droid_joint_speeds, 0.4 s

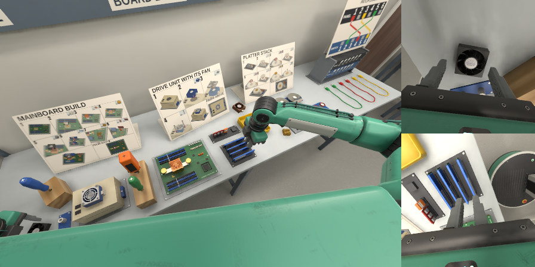R joints 57 58 -76 120 68 -86 -33, 467 -268 1001, 1 0 -100, -100 -5 -1, 18. L joints 80 106 -126 109 -106 47 -90, 245 621 899, 0 1 -100, 99 -16 0, 78. Torso joints 803. Base. Camera 125 -8 1584, 58 -8 -81, -13 -99 0

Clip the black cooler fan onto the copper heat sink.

[0.02, 0.01, -0.02, 0.01, 0.01, 0.00, 0.01, 0.84, -0.32, -0.22, 0.08, -0.14, 0.03, -0.25, 0.11, 0.29, -0.005, 0.000, 0.000, 0.000]
